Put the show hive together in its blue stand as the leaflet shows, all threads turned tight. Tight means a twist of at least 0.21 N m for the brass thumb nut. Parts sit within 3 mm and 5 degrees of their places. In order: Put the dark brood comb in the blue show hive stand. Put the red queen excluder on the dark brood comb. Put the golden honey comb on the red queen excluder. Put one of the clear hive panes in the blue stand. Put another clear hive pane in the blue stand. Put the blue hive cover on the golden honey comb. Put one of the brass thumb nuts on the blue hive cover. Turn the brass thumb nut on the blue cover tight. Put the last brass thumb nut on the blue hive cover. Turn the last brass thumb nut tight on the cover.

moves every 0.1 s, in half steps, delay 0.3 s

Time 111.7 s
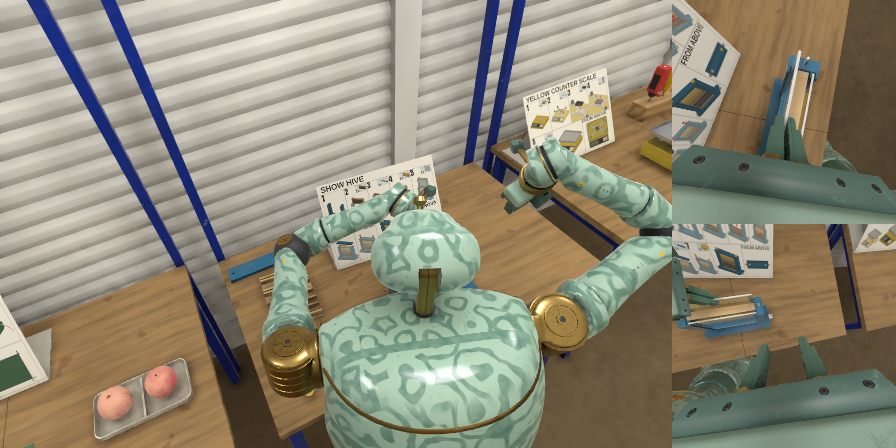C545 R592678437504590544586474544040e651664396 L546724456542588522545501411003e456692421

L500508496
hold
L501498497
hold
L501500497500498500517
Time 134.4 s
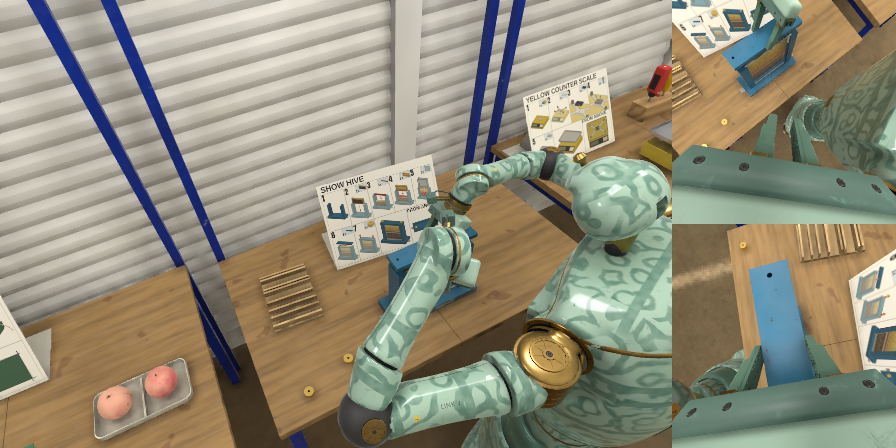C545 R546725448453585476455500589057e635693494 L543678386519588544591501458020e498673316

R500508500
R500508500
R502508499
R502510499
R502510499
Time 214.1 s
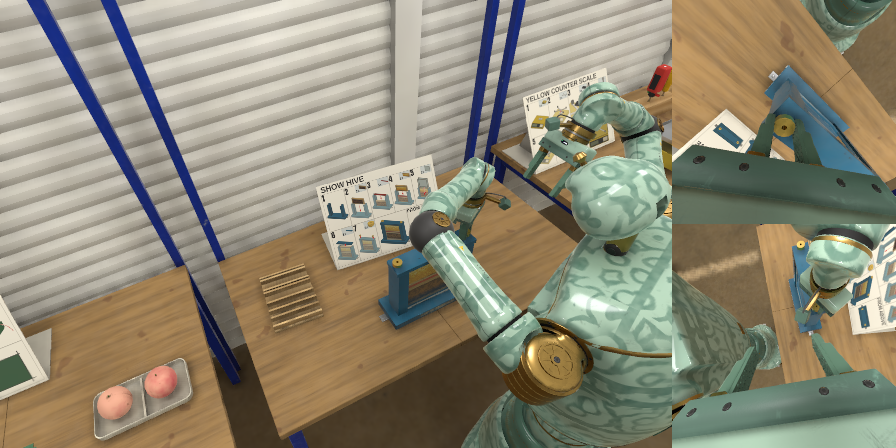C545 R610678451453585477456500590074e689671493 L572727464498600503436501423025e536660402

L505500496498554501500
L505500496498526501500
hold
hold
L502498499500500500500
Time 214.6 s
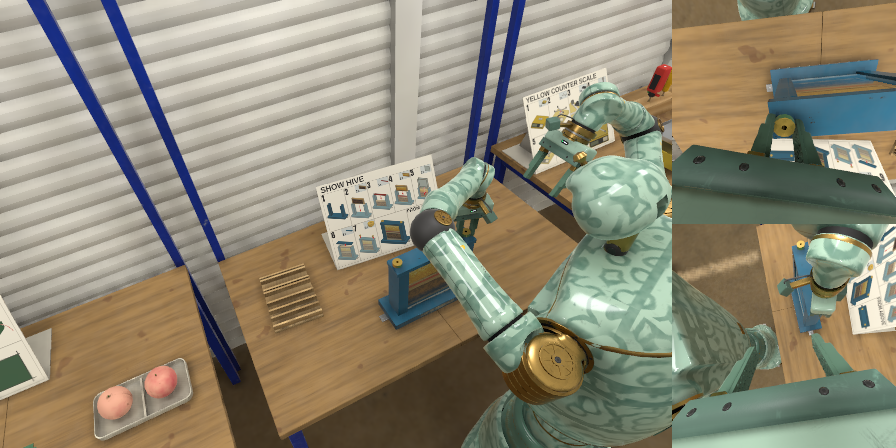C545 R610678451453585477456500590074e689671493 L572727464499600503400499492025e537659402

hold
hold
hold
L502498499500500500500
hold
hold
hold
hold
L500498500500500500511
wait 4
L501500497
L501500497498476501500
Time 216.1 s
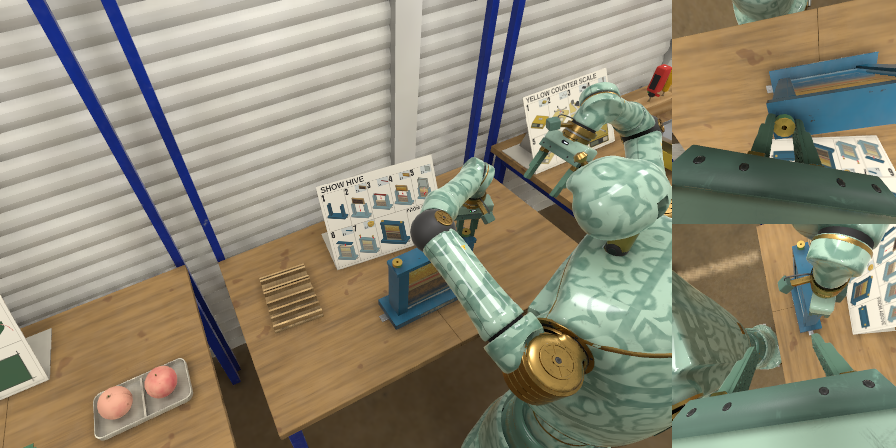C545 R610678451453585477456500590074e689671493 L572727464499600503400499493027e537659402

L503500497498434501500
L503500497500408500500
L503500497500402500500
L501498497500400500500
L501498497502398499500
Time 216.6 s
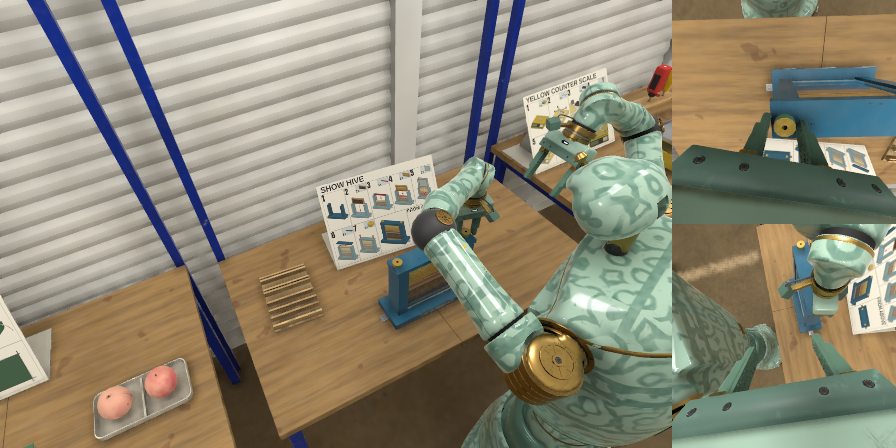C545 R610678451453585477456500590074e689671493 L573727464498600502408499462036e537660402

L499500498502400499500
L500500500500400500500
L500498500500400500500
L500498500502400499500
L499500498502400499500
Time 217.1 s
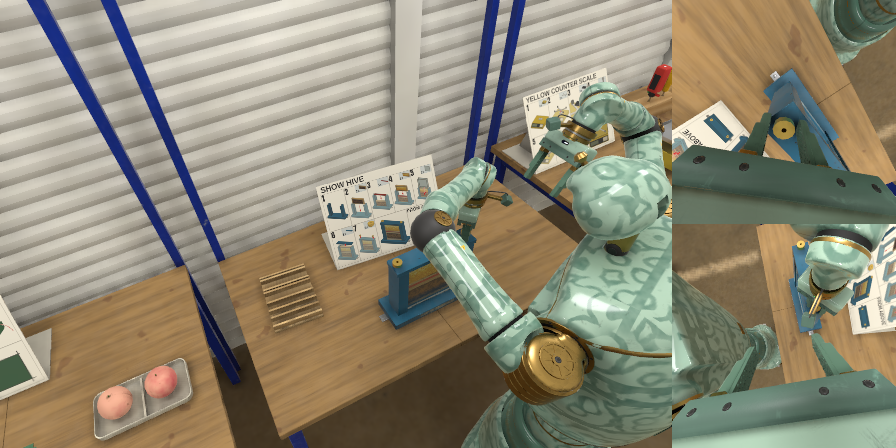C545 R610678451453585477456500590074e689671493 L573727463498600502468501405036e537660402

L499500498500398500500
L500498500500398500500e496514501
L502498499502400499500
L501500497502400499500
L499500498500400500500
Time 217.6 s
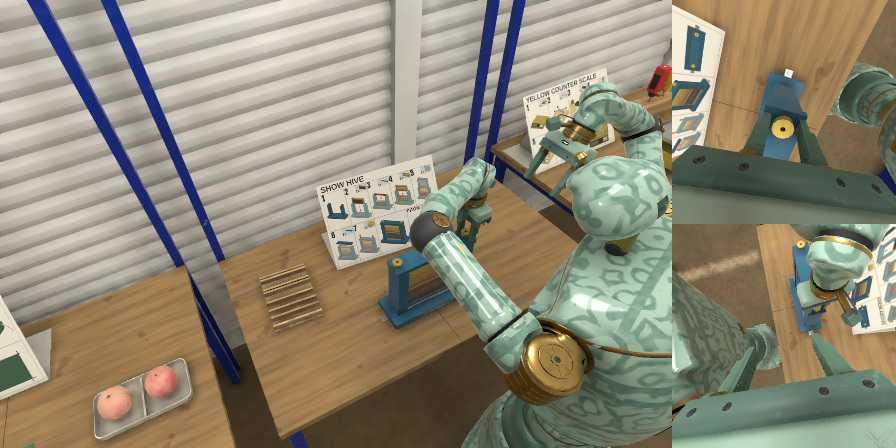C545 R610678451453585477456500590074e689671493 L573727463498600502559502420036e536661402

L500500500500400500500
L502498499500400500500
L502498499500400500500
L500498500500400500500
L499500498500400500500
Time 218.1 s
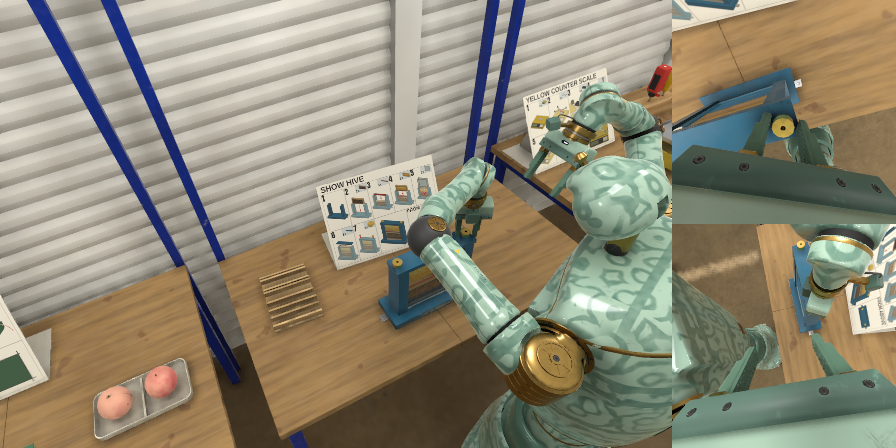C545 R610678451453585477456500590074e689671493 L573728463498600502600502502036e535664402

L499500498502400499500
L502500499502400499500
L502498499500398500500
L500498500500398500500e499518503
L500500500500400500500
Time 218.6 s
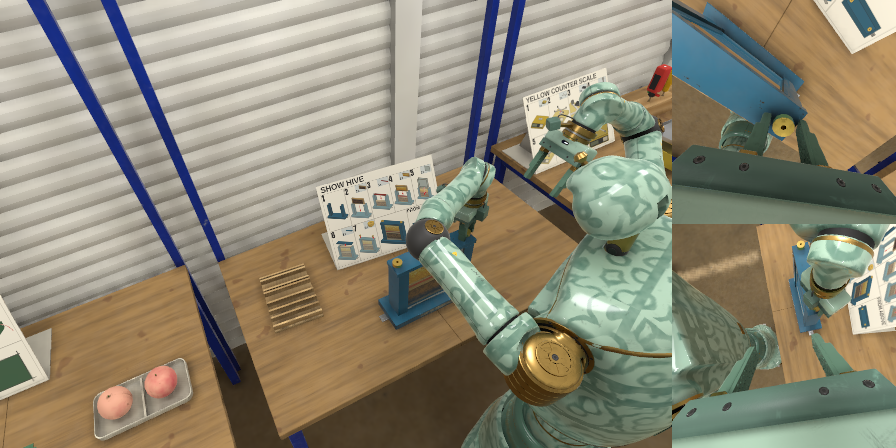C545 R610678451453585477456500590074e689671493 L573727463499600502556499583036e534667402

L499500498500400500500
L501500497500400500500
L500498500500414500500
L500500500500440500500
L501500497500466500500
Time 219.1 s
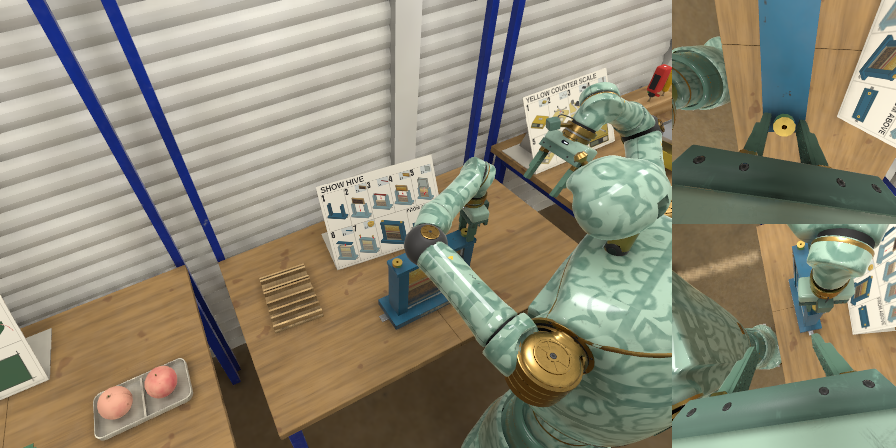C545 R610678451453585477456500590074e689671493 L573727463498600502464498593036e534671402

hold
hold
L500500500
hold
L500500500500500500464
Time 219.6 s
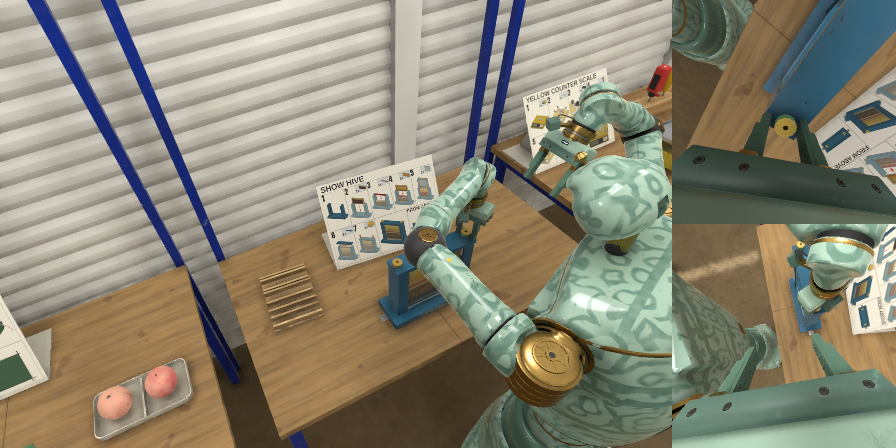C545 R610678451453585477456500590074e689671493 L573728463498600502424498565036e534673403

hold
hold
hold
L501498497500514500500
L501498497500538500500
L501498497500564500500
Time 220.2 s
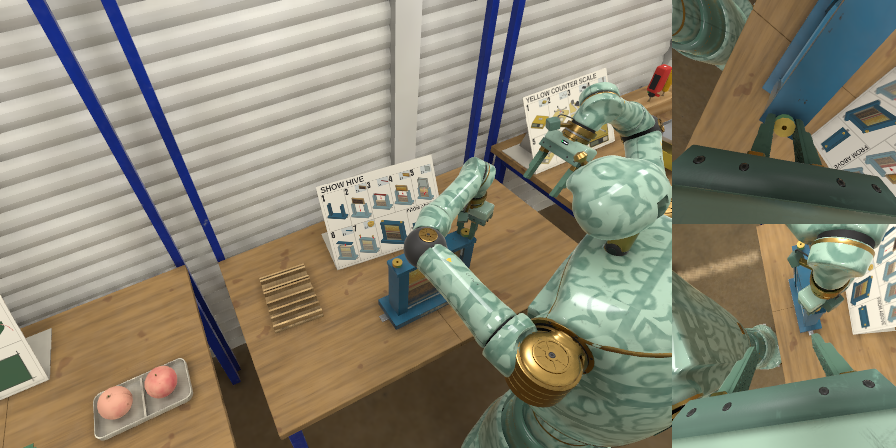C545 R610678451453585477456500590074e689671493 L573728464498600502424497565025e534673403

L501498497500586500500
L501498497500598500500
L501498497498602501500
L502498499498602501500
L502498499498602501500
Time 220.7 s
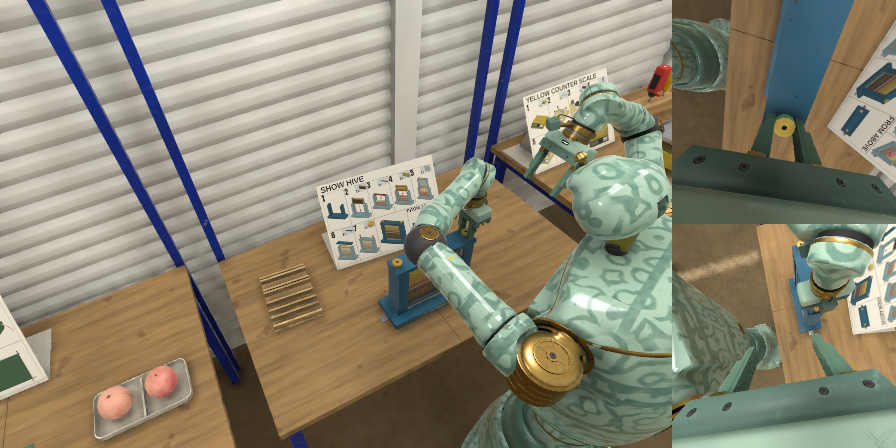C545 R610678451453585477456500590074e689671493 L573728463498600502461498592025e534671402

L502498499499602503500
L502498499501602502500
L502498499500602500500
L503498501498602501500
L503498501499602503500
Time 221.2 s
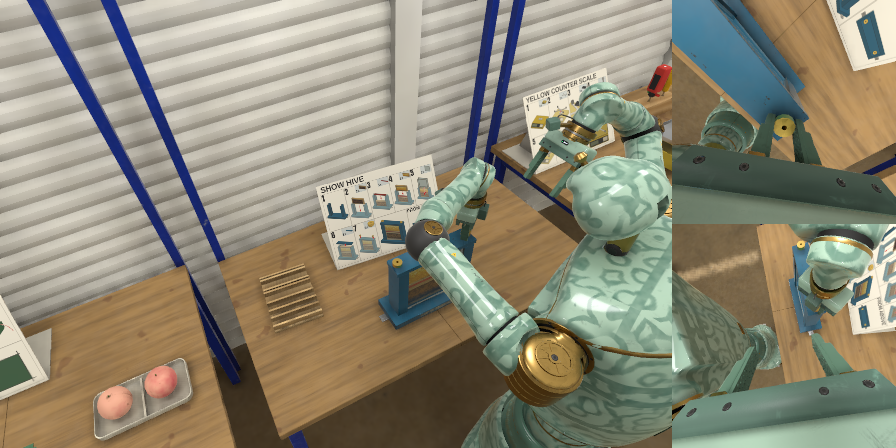C545 R610678451453585477456500590074e689671493 L573728463498600502561500579025e535666402

L503498501501602502500
L503498501501602502500e503496501
L503498501501602502500
L504498500500602500500
L504498500501602502500
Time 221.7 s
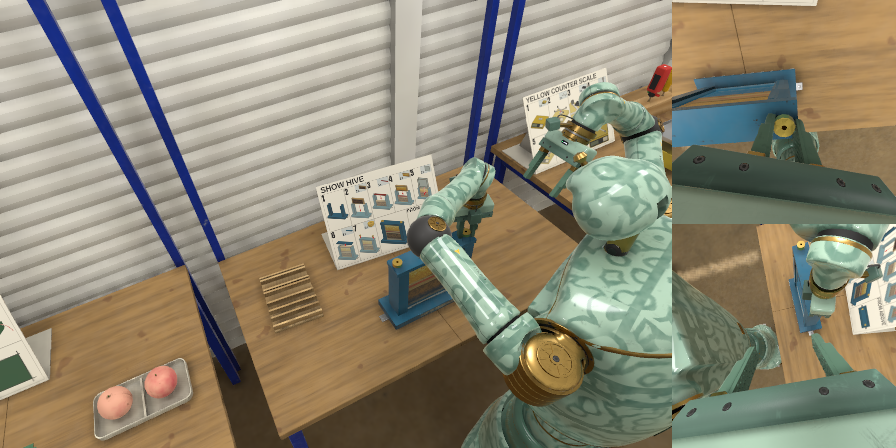C545 R610678451453585477456500590074e689671493 L572728463498600502600502504025e535664402

L504498500501602502500
L506498500499602503500
L506498500499602503500
L506498500500602500500
L506498500500602500500
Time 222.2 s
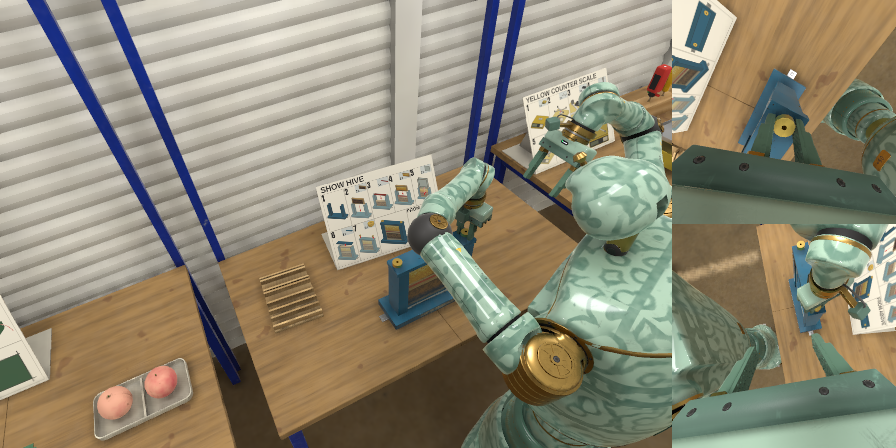C545 R610678451453585477456500590074e689671493 L572728463498600502552503415025e536661402

L506498500498602501500
L508498497498602501500
L508498497498602501500
L508498497498602501500
L508498497498602501500
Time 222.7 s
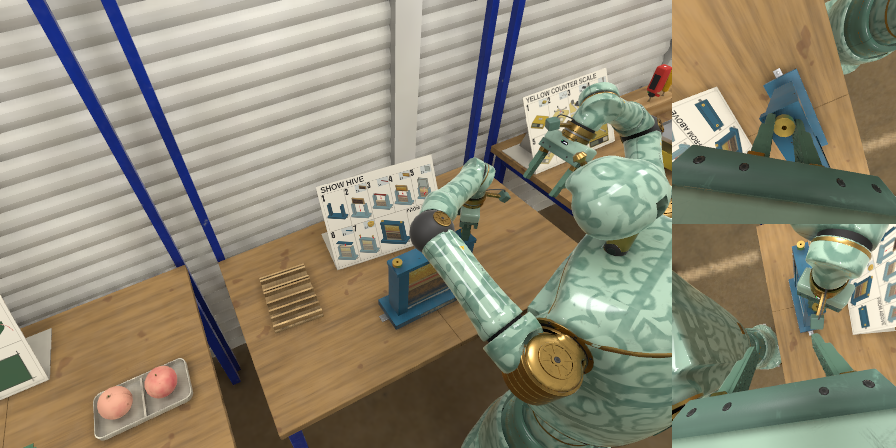C545 R610678451453585477456500590074e689671493 L572728463498600502468502405025e537660402

L505498496498594501500
L505498496498576501500
L505498496498550501500
L505498496498522501500
L505498496498506501500
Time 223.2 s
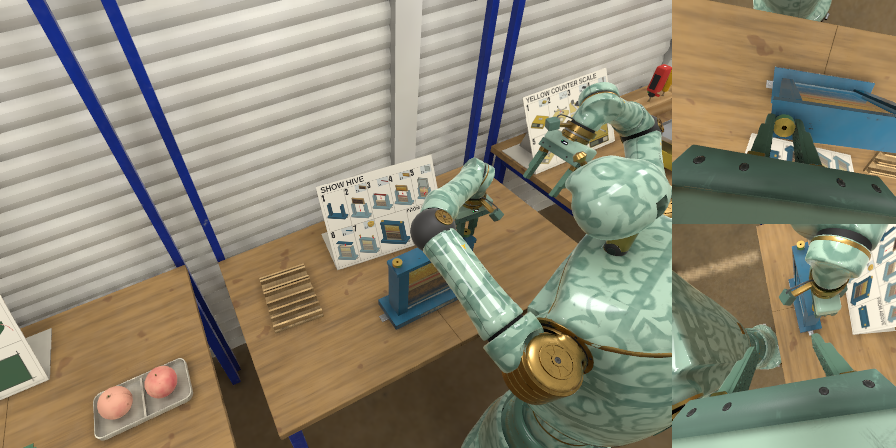C545 R610678451453585477456500590074e689671493 L572728464499600503405500470025e537659402

hold
hold
L502498499500500500500
hold
hold
hold
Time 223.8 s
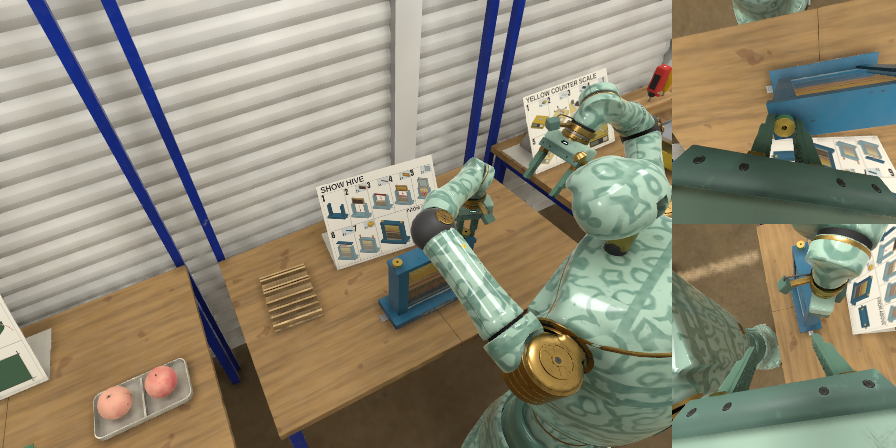C545 R610678451453585477456500590074e689671493 L572728464499600503400499494025e537659402

L500500500500500500500
hold
hold
hold
L502500499500500500511
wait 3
L499498498500488500500
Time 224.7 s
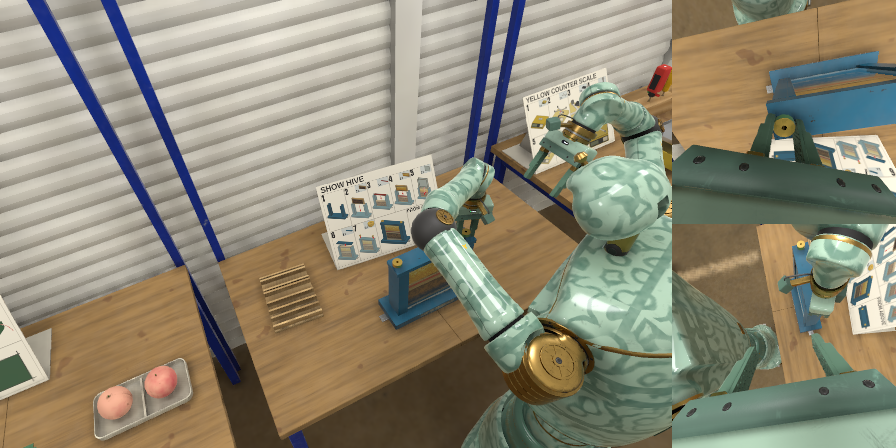C545 R610678451453585477456500590074e689671493 L572728464499600503400499494036e537659402

L501498497498450501500
L503498497498416501500
L503500497500402500500
L501500497502400499500
L500498500502400499500
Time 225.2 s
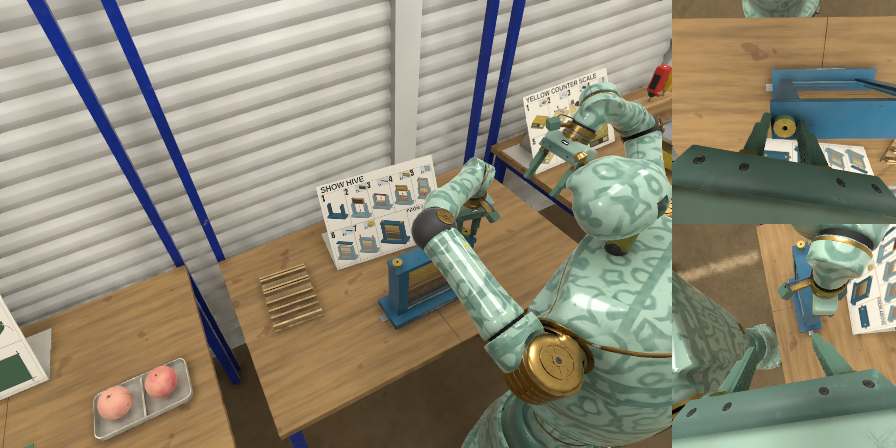C545 R610678451453585477456500590074e689671493 L572728464498600502405499469036e537659402

L500498500500400500500
L502500499500400500500
L502500499502398499500
L499498498502398499500
L499498498500400500500
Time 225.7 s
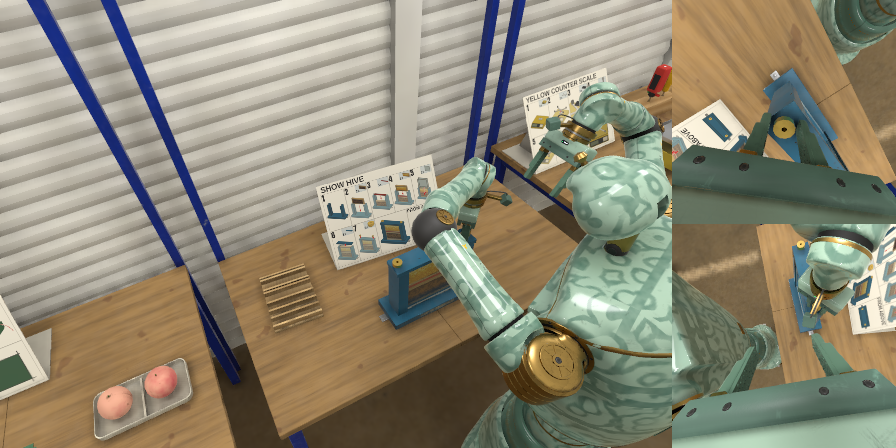C545 R610678451453585477456500590074e689671493 L573728463498600502470501405036e537659402

L501500497500400500500
L502500499502400499500
L500498500502400499500
L500498500500400500500
L500498500500400500500e496514501
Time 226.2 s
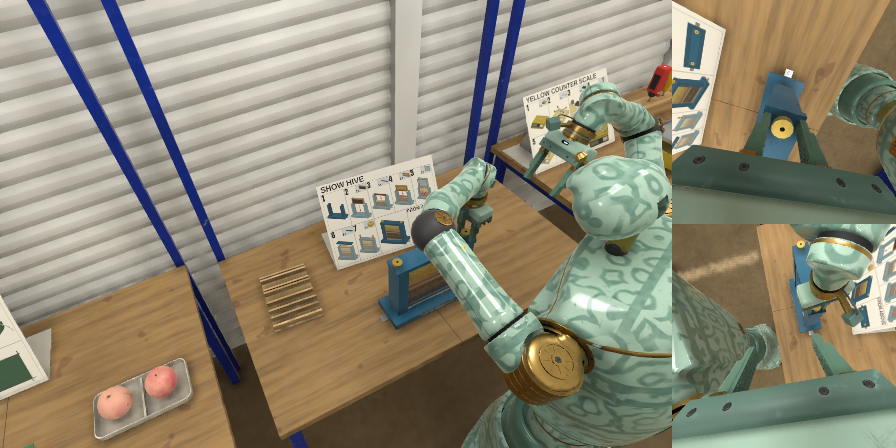C545 R610678451453585477456500590074e689671493 L573728463498600502561502421036e537660402

L499500498502400499500
L499500498502400499500
L501498497500400500500
L502498499500400500500
L500500500500400500500
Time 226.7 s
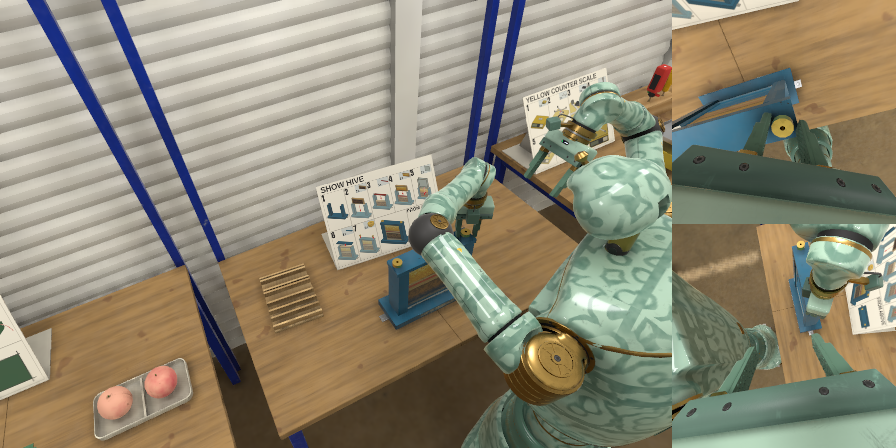C545 R610678451453585477456500590074e689671493 L573728463498600502600502504036e536663402

L500500500500398500500
L500500500500398500500
L502498499502400499500
L501498497500400500500
L499500498500400500500
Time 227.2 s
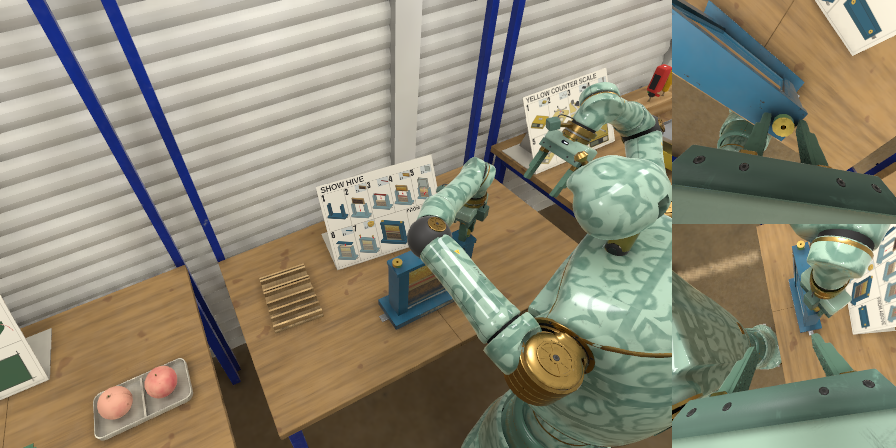C545 R610678451453585477456500590074e689671493 L573728463498600502554500584036e535665402

L500500500500400500500
L500498500500400500500
L502498499500406500500
L502500499502430499500
L501500497502456499500
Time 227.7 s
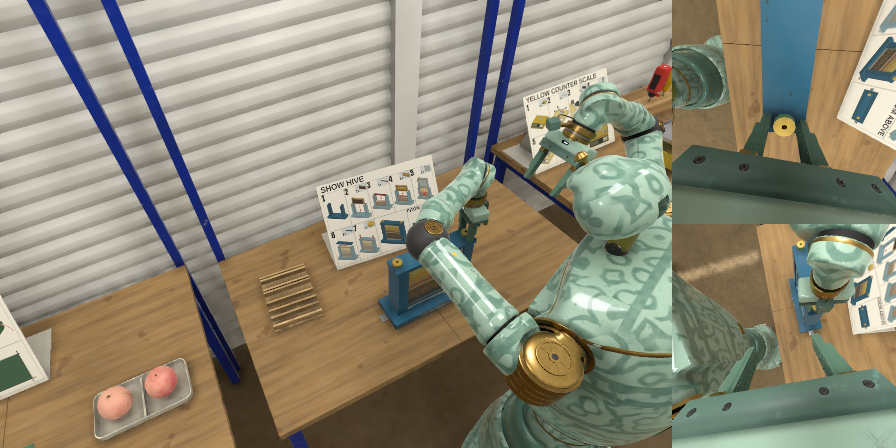C545 R610678451453585477456500590074e689671493 L573727463498600501454498589036e535668402

L499500498500478500500
hold
hold
L500498500500502500464
hold
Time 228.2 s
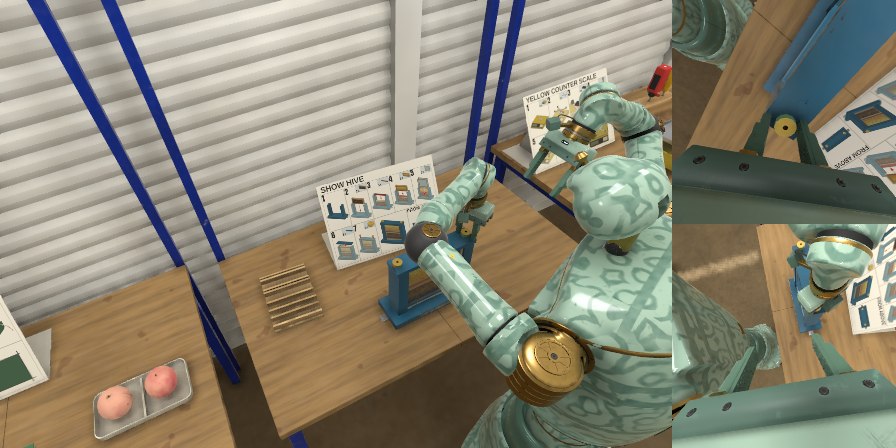C545 R610678451453585477456500590074e689671493 L573728463498600502424498565036e534669402

hold
hold
L501498497500506500500
L501498497500528500500
L501498497500556500500
L501498497500580500500
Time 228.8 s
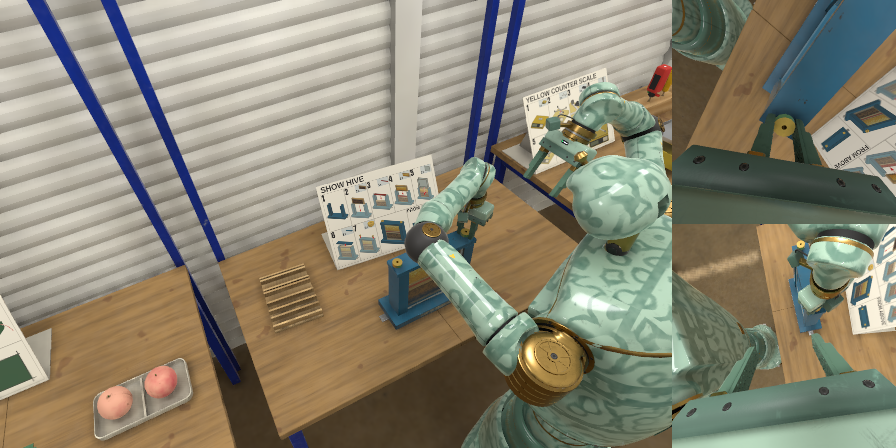C545 R610678451453585477456500590074e689671493 L573728464498600502425497566025e534669402

L501498497498596501500
L501498497498604501500
L501498497498604501500
L502498499499604503500
L502498499499604503500
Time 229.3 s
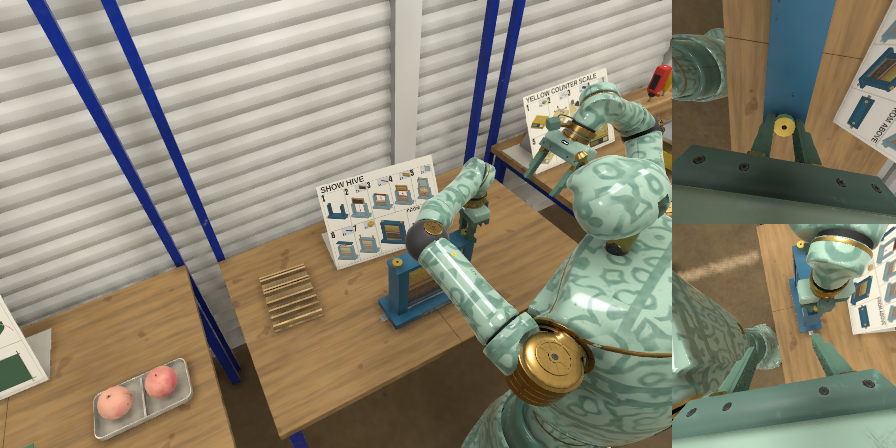C545 R610678451453585477456500590074e689671493 L573728463499600502473498596025e535667402

L502498499500604500500
L502498499498606501500
L502498499498606501500
L503498501500604500500
L503498501500604500500
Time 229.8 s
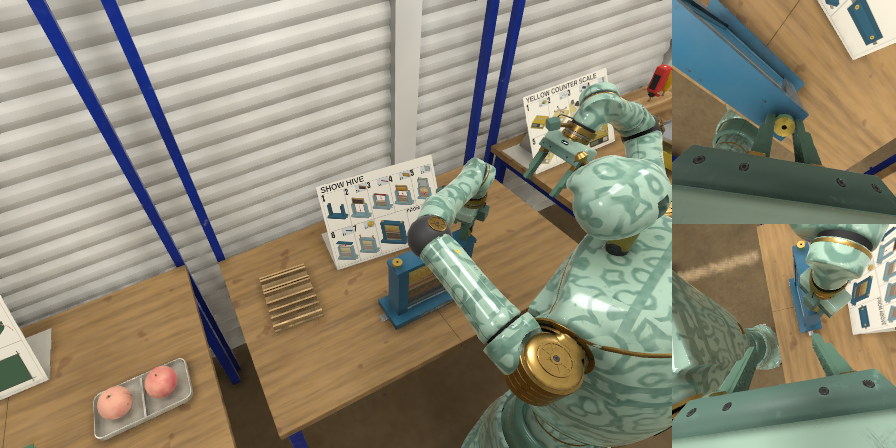C545 R610678451453585477456500590074e689671493 L573728463498600502566500575025e535664402

L503498501499604503500
L503498501499604503500
L504498500500606500500
L505498502500606500500
L504498500500604500500
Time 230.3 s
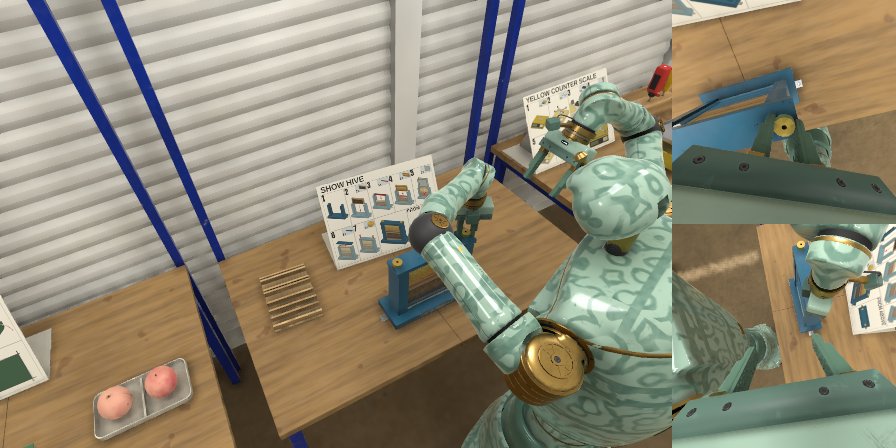C545 R610678451453585477456500590074e689671493 L572728463498600502599502486025e536661402

L506498500500604500500
L506498500500604500500
L506498500498606501500
L506498500498602501500
L508498499500586500500
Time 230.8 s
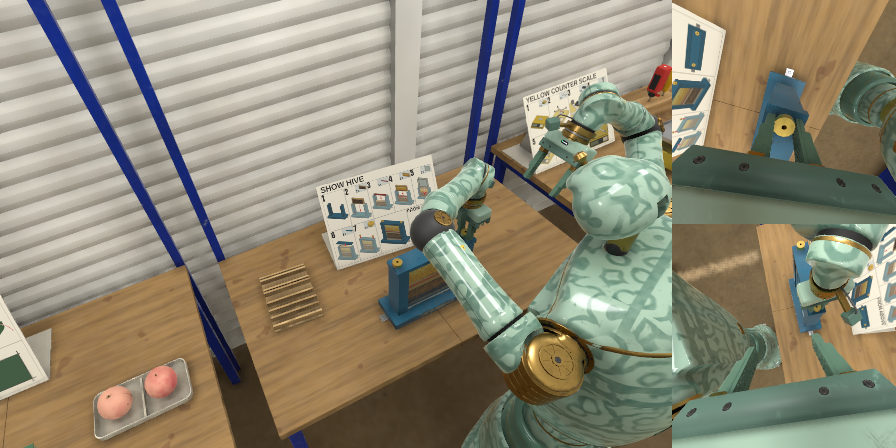C545 R610678451453585477456500590074e689671493 L572728463498600502542503409025e537659402

L508498497500568500500
L508498497500552500500
L508498497500544500500
L508498497498540501500
L508498497498536501500
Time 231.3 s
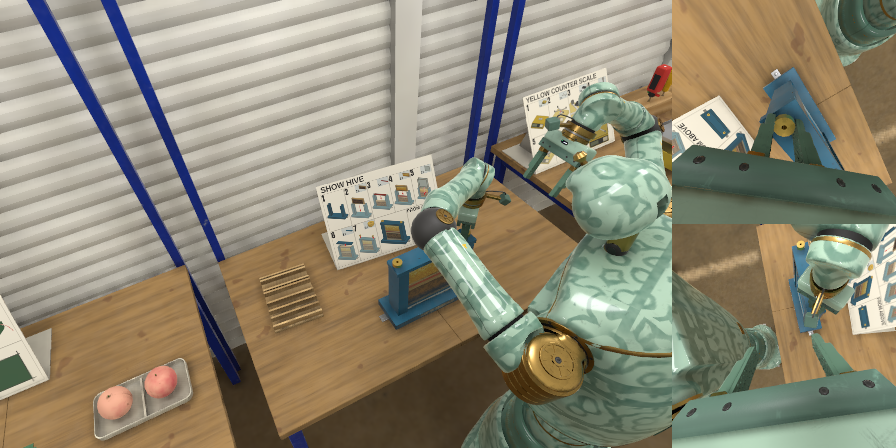C545 R610678451453585477456500590074e689671493 L572728464498600502460501409025e537658402

L508498497500522500500
hold
hold
L507498495500514500500
L507498495498528501500
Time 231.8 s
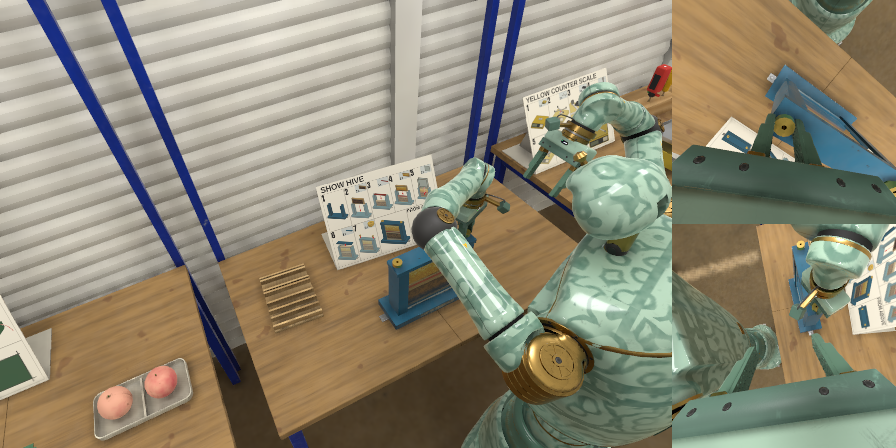C545 R610678451453585477456500590074e689671493 L572728464498600503432500427025e538658402

L507498495498532501500
L507498495497530499500
L507498495497520499500
hold
L505498496500502500500
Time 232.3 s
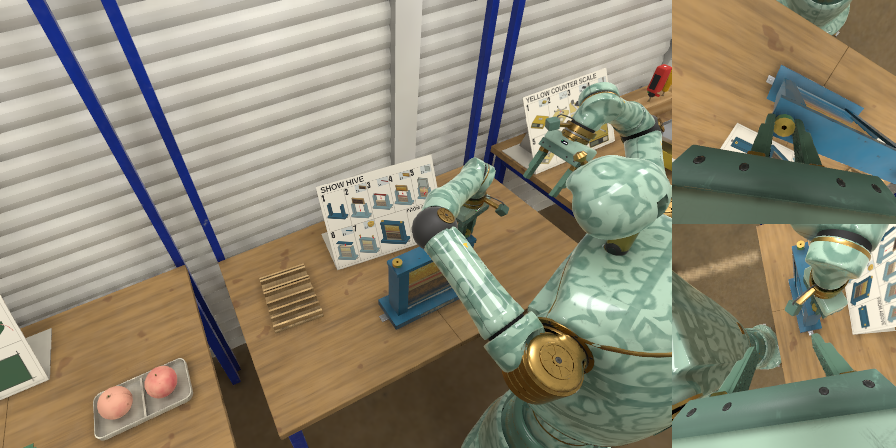C545 R610678451453585477456500590074e689671493 L572728464498600503421500439025e538658402

hold
hold
L505498496500510500500
L505498496500522500500
L505498496500526500500
L505498496498524501500
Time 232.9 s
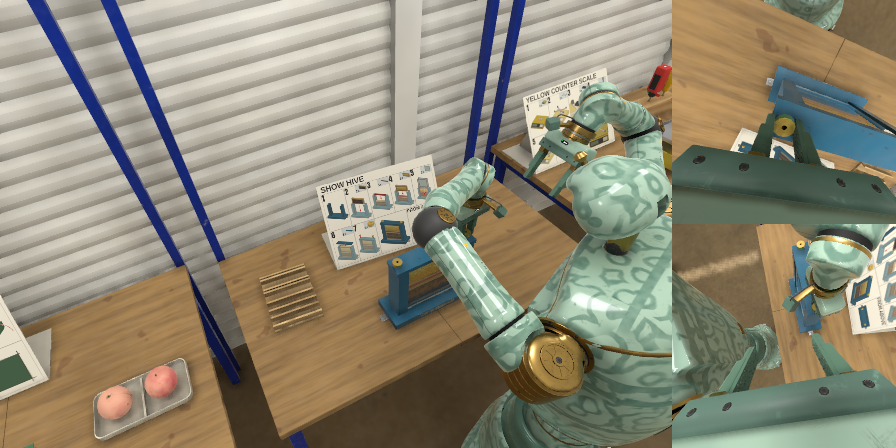C545 R610678451453585477456500590074e689671493 L572728464498600502415500447025e538658402

L505498496498516501500
hold
hold
L501498497500500500500
hold
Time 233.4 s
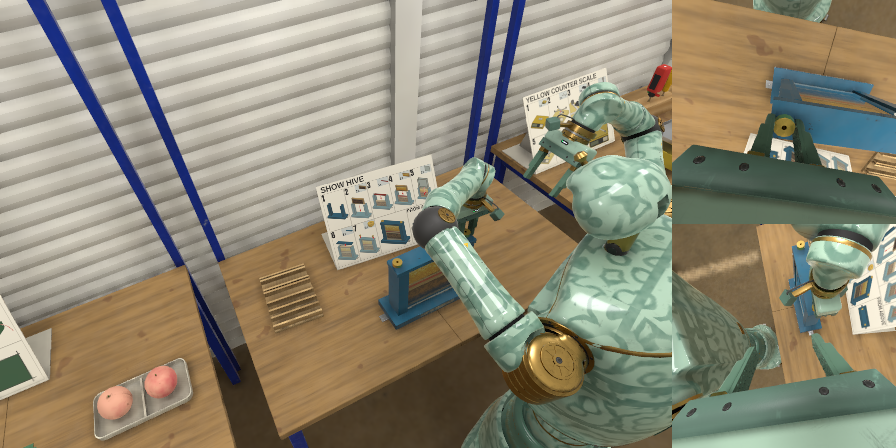C545 R610678451453585477456500590074e689671493 L572728464498600502408499462025e538658402

hold
hold
L502498499500500500519
hold
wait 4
L500472496500502500500
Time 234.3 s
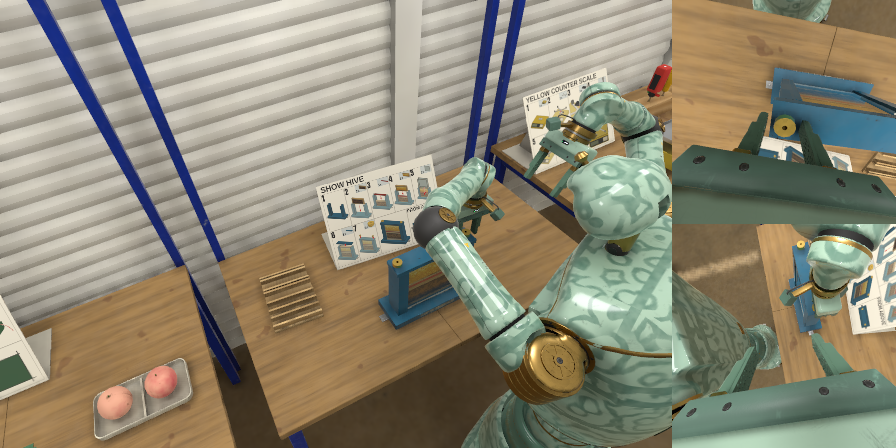C545 R610678451453585477456500590074e689671493 L572728464498600502408499462044e538658402

L501446491502502499500
L490432474509500501500
L474432452517500500500
L462444433523500500500
L456460422528500500500
L457466418530500500500
